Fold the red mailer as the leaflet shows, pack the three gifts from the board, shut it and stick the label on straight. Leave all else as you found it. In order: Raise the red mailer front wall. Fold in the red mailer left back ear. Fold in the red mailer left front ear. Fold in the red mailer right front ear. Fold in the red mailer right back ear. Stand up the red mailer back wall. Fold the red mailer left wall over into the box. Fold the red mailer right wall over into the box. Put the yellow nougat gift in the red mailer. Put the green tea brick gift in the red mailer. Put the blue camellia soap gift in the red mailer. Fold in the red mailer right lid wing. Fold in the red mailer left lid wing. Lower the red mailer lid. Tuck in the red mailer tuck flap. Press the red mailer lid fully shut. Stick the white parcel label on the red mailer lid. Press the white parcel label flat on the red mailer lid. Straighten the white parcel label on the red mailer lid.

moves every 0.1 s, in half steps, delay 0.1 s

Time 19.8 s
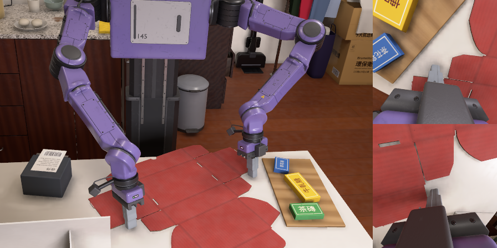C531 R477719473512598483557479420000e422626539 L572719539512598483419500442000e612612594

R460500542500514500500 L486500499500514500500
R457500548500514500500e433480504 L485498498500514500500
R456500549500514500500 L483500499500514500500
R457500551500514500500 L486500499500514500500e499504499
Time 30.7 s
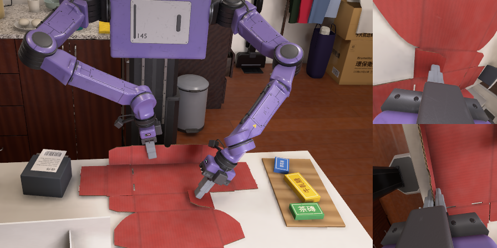C531 R486711548518598503516500401007e402618540 L524716506451587492415450486000e591625571

L509412513497522481500e521438497
L516386532495530474500e532416503
R499502501 L522400559495534472500e538426517
L530430589497534470500
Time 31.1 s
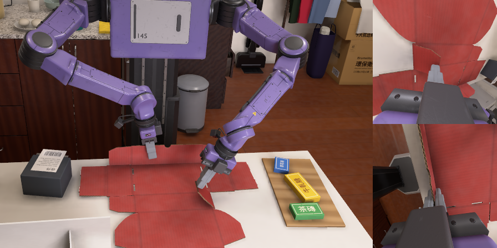C531 R486711548518598503516500401007e402618540 L525704508458590494410457495000e594617571

L536456613497534470500
L537476629498532472500e549458550
L536486636498532472500e545468551
L530496636498532472500e538480547
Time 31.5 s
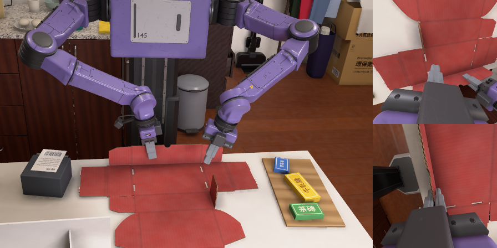C531 R486711548518598503516500401007e402618541 L530694526474596499405474515000e602606577

L526504637498532472500e528486539
L520512637497532473500e521494532
L519522630497530473500e516502523
L514554601498524480500e500522503
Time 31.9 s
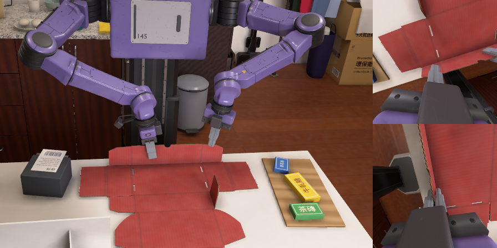C531 R486711548518598503516500401007e402618540 L535695550490599500406490533000e608604585

L513582561501518486500e488542487
L518574511502522493500
L527540470500530497500
L526510440500536500500
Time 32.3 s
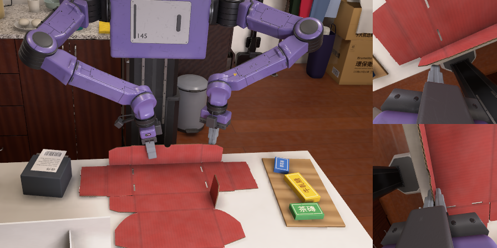C531 R486711549518598502516499401007e402618540 L538706563500600500411500546000e607609585

L516500428500540500500
L496498422500540500500
L478498425500540500500
L460498433499540501500e461504452
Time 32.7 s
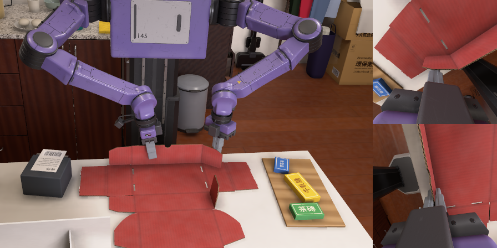C531 R486711549518598502516500401007e402618540 L541707552500600500424500565000e605608582

L447498448499540501500e454510450
L436500466500540500500e452514451
L430500483500540500500
L429500503500540500500
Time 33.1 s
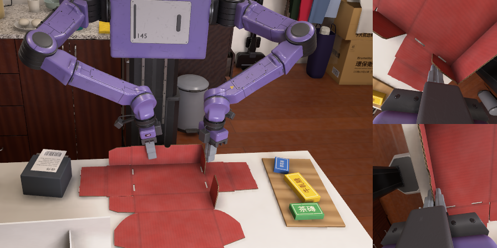C531 R486711548518598503516500401007e402618540 L533707541500600500443500582000e597608573

L434498517499540501500
L444498530499540501500
L455500536499538501500
L472500529500526500500
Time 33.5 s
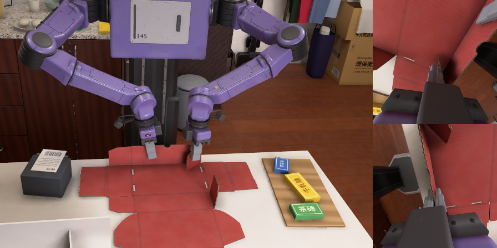C531 R486711548518598503516500401007e402618540 L521707543500600500464500593000e590609566

L488494514499514501500
L497458500498508507500e526484517
L496422496498508515500e545470532
L488416514498510521500
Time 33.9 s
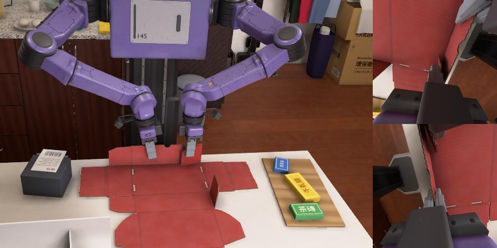C531 R486711548518598503516500401007e402618540 L517705547499600499477500597000e588609565

L480442535496510522532
L479488539496510520500
L483524523497506514500
L486556508500504508500
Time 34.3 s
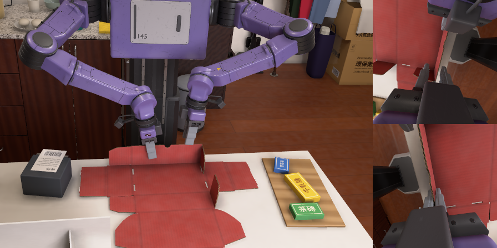C531 R486711549518598502516500401007e402618540 L515694550486599497483500598032e596605571

L486574499500502503496e482548489
L485576498
L489566500500500500491
L492544500
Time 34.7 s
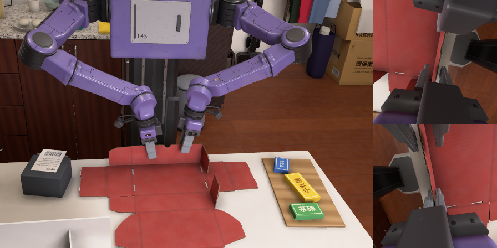C531 R486711548518598503516500401007e402618540 L512705551483599498485500599028e594613570

L497522500
hold
hold
hold
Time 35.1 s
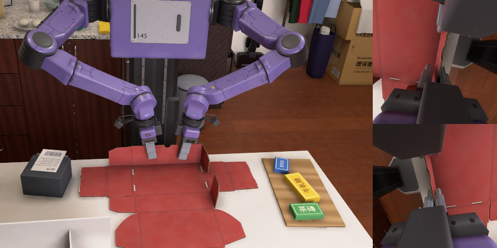C531 R486711548518598503516500401007e402618540 L511711551483599498485500599021e592616569

L500500500500500500494
hold
hold
hold
L501500499500500500484
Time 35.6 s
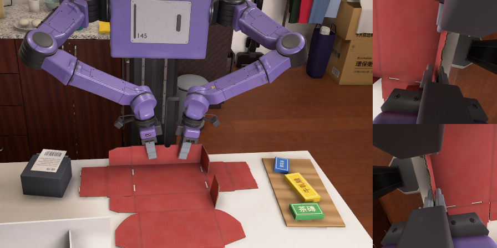C531 R486711548518598503516500401007e402618540 L511711551483599498485500599016e592616569

hold
hold
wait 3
R498500504501498501517
hold
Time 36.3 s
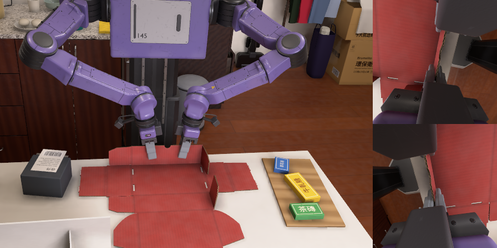C531 R486711548518598503515500401007e402618540 L511711551483598497485500599007e592616569

hold
R500500500499498501500
R496478498498500504500e496490498
R489442497498502507500e490462495
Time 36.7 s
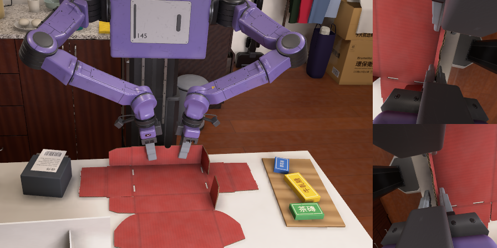C531 R486711549517598503516500401024e403618540 L511711551483599497485500599007e592616569

R475410496500506511500e478438496
R456400500499508514503e472428502
R432420503498508515500e450440514
R406452508498508515500
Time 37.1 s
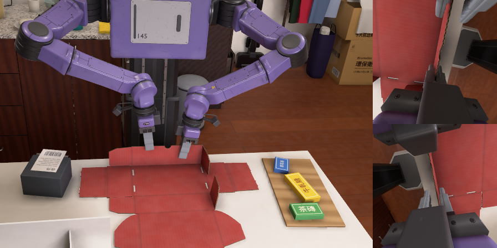C531 R482699548512599502514500401027e400610540 L511711551483599497485500599007e592616569

R391490508499508514473
R386520510499508514500
R408552509500506511500e446520533
R440582506500504508500e477540516
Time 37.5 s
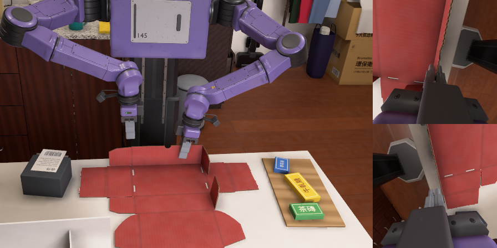C531 R465694549504600500509500400000e387603545 L511711551483599497485500599007e592616569

R468584492500510506500e497548506
R482554465500520503500
R490520444500530500500
R498502433500536500500
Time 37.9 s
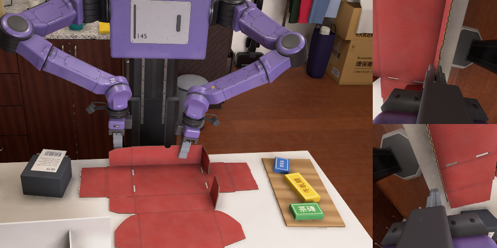C531 R457707548500600500503500400000e384610548 L511711551483599497485500599007e592616569

R515500434500536500500 L499502501
R537498434500536500500
R553498443500536500500e551506472
R564498457499536501500e558508471
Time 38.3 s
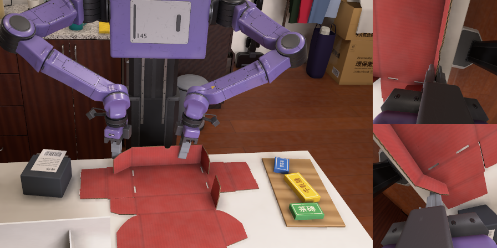C531 R459707537500600501481501402000e387609545 L511711551483599497483500599007e592616569

R567500479499536501500e562510473
R574500497499536499500e566508474
R572500516499538499500e562506478
R564500531499538499500e553508484
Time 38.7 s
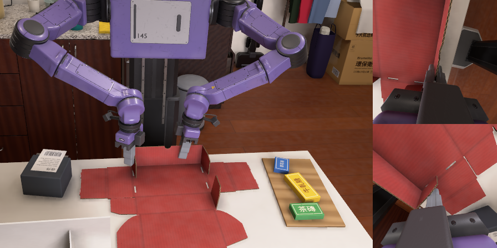C531 R470707531499600500460500408000e398610541 L511711551483599497484500599007e592616569

R549498539500536500500
R535500538500536500500
R523498531500528500500
R511500517499518499500
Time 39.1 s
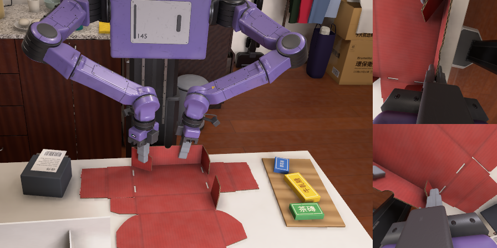C531 R480707537499600500440500420000e407611538 L511711551483599497484500599007e592616569

R504500507
hold
R500500500
hold
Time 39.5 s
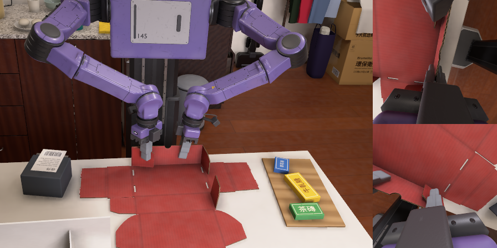C531 R481707539500600499434499425000e408611538 L511711551483599497484500599007e592616569

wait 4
R501500501
hold
hold
hold
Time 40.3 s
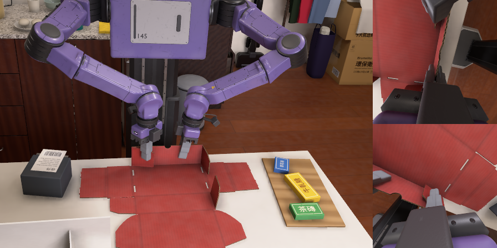C531 R481707540500600499434499425000e408611538 L511711551483599497484500599007e592616569

R492456497e483476502
R481420491e462450506
R447416472e431450517
R414450457e410466529 L500500503
R389480442503502500500e396484541 L496500517
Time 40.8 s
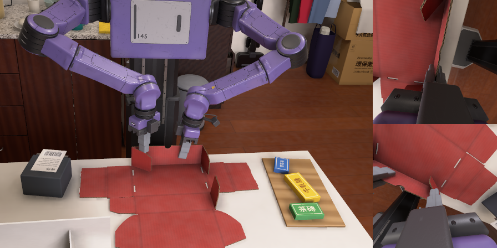C531 R478697538500600499434499425000e403605539 L511711551483599497484500599007e592616569

R385494437504504496500e400494548 L493500534
R408504438507514490500e417504546 L491500549
R437512444511524482500e435514541 L492500551
R467518449514532476500e459524529 L496500537
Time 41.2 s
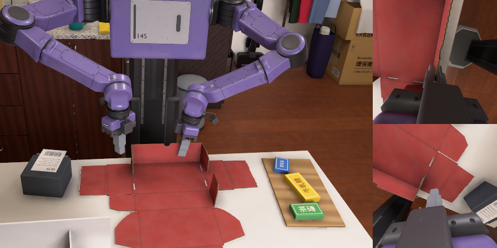C531 R460694527503600501432503427000e385603547 L510711555483599497484501599007e592616569

R482518451514536474500 L499500517501500501500
R488520454515536472500 L501498504501500507500
R489520456515536472500 L503494500500500511500
R488518457514534474500 L504490502499500517500
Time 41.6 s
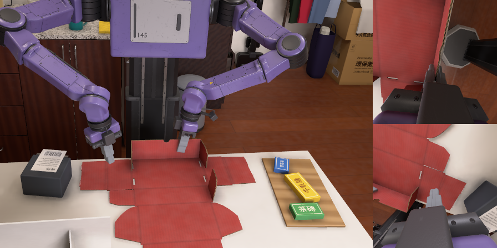C531 R455698518519598508421520443000e379607551 L510711560483598497484501599007e593617570

R489516456512534472500 L506490503498500518500e535504535
R489516456512534472500 L504494502e527504527
R491520454515536472500 Le514506515
R491524454515536472500
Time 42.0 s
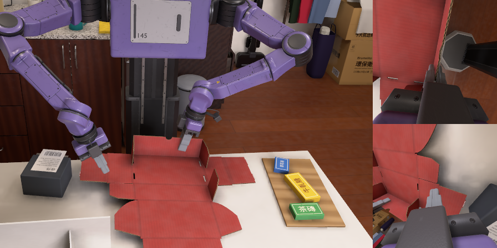C531 R453701511537592511415538463000e376612554 L511709560474596495485501599007e598617575

R492536456514534474500
R504560469509526481500
R518580484505516487500
R531566496
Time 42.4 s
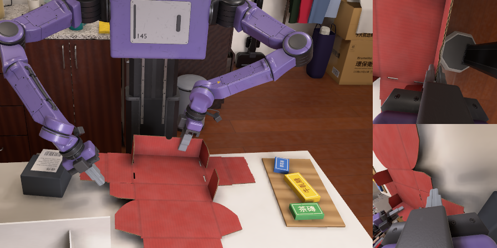C531 R452707503553584509417554484000e377618554 L510709560474596495484501599007e598617575

R534534501500502497500
R528500504500500497500 L499502501501500499500
R518486505500500494500 L497504500502500496500
R517482504502500490500 L496506501503500492500
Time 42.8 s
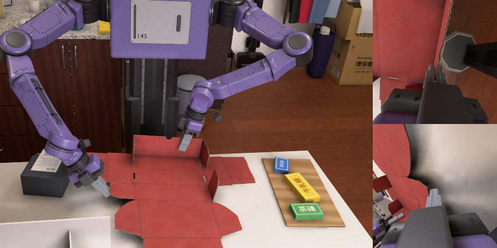C531 R457715503556583509418556487000e382623552 L511709560474596495485501599007e598617575

R521484505502500487500e495516510 L493508498502500490500
R534486507502500487500e501514504 L494508500502500490500
R544484509502500490500 L496508498502502490500
R549476509500500503500 L497504500
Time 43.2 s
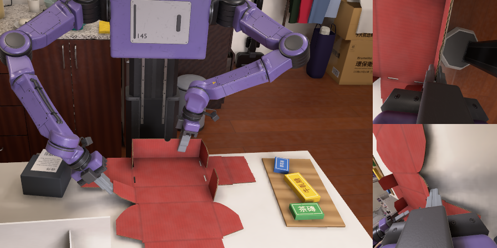C531 R460712503561579509422562488000e381624553 L510711560481598496484501599007e594617571

R551470508498500515500 L497502500501502499500
R556470508495500524500
R560478510496500525500
R566490510498500518500e550476465
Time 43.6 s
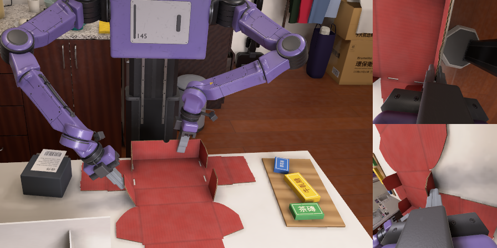C531 R469708505556582509419557487000e385620549 L510711560483598497484501599007e593617570

R566504510e551498472
R565522508e547514481
R560536510e550524484
R546546509
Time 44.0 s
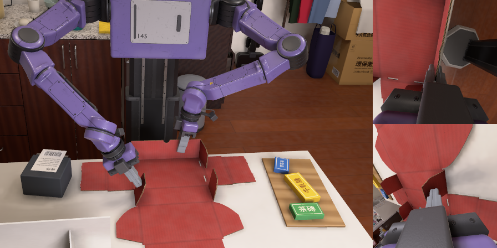C531 R480708506549587508414550487000e394617544 L510711560483598497484501599007e593617570

R534546507
R517532504
R507508502
R500462497
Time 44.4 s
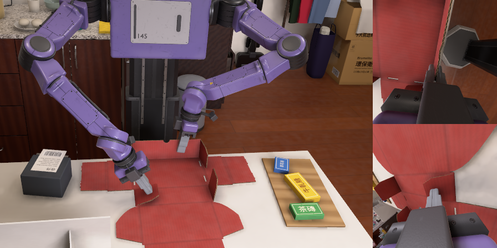C531 R487715508549587508414550487000e401622542 L510711560483598497484501599007e593617570

R497424494503498503510e486458494
R489416494509496513508e498450489
R480432496519494523514
R473456500526492531500
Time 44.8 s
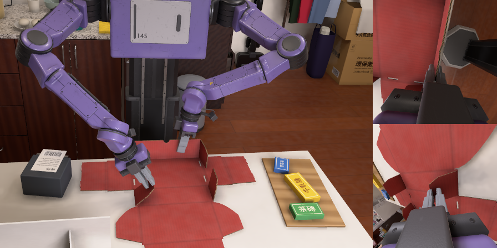C531 R487706507547587510413548487006e399616541 L510711560483598497484501599007e593617570

R470468500528492531506
R472476502528490531500
R472478502527492529500
R482484501519494521500
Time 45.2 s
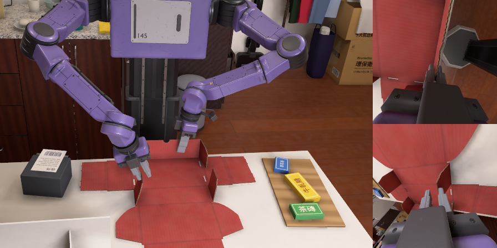C531 R482699507530592526406534489020e406611538 L510711560483598497484501599007e592617570

hold
hold
R499500501
hold
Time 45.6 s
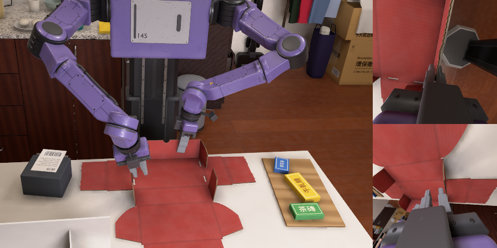C531 R480697507521592534404526489020e410610537 L510711560483598497484501599007e592617570

hold
hold
R500498500
Re497506500 Le504506502
Re494510500 L501498501e504508502
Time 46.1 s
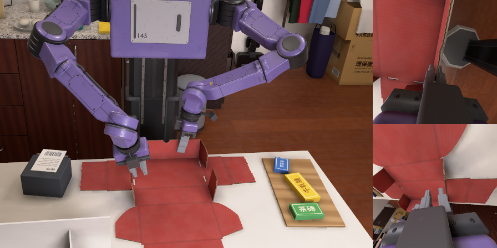C531 R480697507521592534404526489020e410610537 L510711560483598497484501599007e592617570

Re492514500 Le507512502
Re492514500 Le507512502
Re492516500 Le507516502
R500498500e490518501 Le507518502
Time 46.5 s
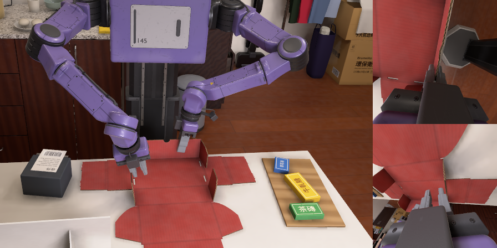C531 R480697507521592534404526489020e409612537 L510711560483598497484501599007e594619570

R500498500e490520501 Le507520502
Re490522501 Le507520502
Re491524502 Le506520503
Re491524502 Le507522505
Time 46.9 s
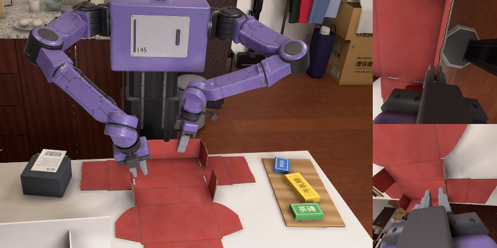C531 R480697507521592534404526489020e407615537 L510711560483598497484501599007e595622571

Re491524502 Le507522505
R500500500e493524504 Le507522505
Re494524503 L499502501e506520503
Re496522504 Le504518504
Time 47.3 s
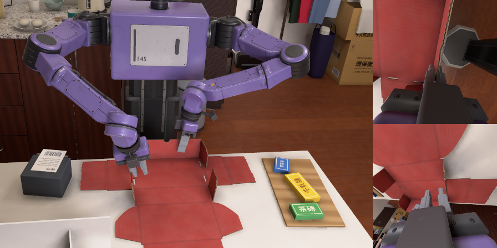C531 R480697507521592534404526489020e406619538 L510711560483598497484501599007e597626572

R500500500
Re497516503 L500502500e503514503
Le504514504
hold
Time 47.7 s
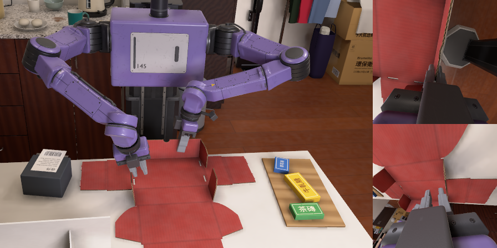C531 R480697507521592534404526489020e405622538 L510711560483598497484501599007e597628572

hold
hold
hold
R500502500501500501506
R494504497508498512500
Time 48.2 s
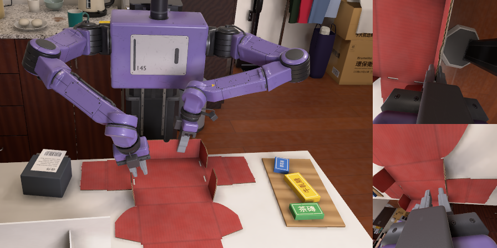C531 R480697507521592534404526489020e405623539 L510711560483598497484501599007e598630573

R489504494516494520509
R488504490522492526500
R486504488524492526509
R486506488523492528500
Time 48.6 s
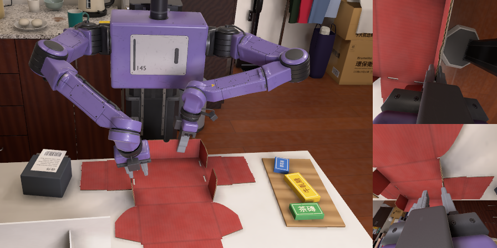C531 R478697506511590541402518488033e412624537 L510711560483598497484501599007e598630573

R486514488523492528500
R489538488519494523500
R491564487513496518500
R495572488507496510500
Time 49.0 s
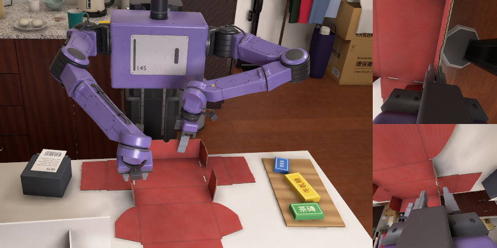C531 R476700504495584554401503485042e427629536 L510711560483598497484501599007e598630573

R498562491504498504482
R502538496
R504518499
hold
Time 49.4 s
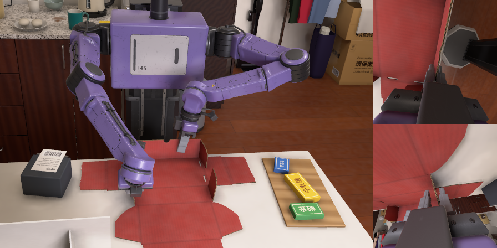C531 R475711502491581557401500484024e436639537 L510711560483598497484501599007e598630573

R503500500
hold
R500500500499500501476
hold
